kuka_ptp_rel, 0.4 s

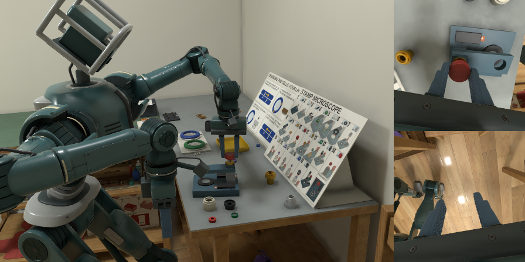R joints 131 76 -122 126 -78 92 29, 342 -321 149, -1 -1 -100, 31 -95 1, 47. L joints 113 36 -111 107 -74 78 158, 431 135 125, 0 0 -100, -100 -3 0, 33. Torso joints 298. Base. Camera 566 -1007 616, -19 92 -33, 98 19 -5

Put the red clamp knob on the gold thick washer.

R: PTP_REL {A1 -0.01, A2 -0.08, A3 0.00, A4 -0.02, A5 0.02, A6 -0.02, A7 0.04}
L: PTP_REL {A1 -0.50, A2 0.06, A3 -0.32, A4 0.13, A5 -0.56, A6 -0.52, A7 0.08}
L: GRIP(24.5)
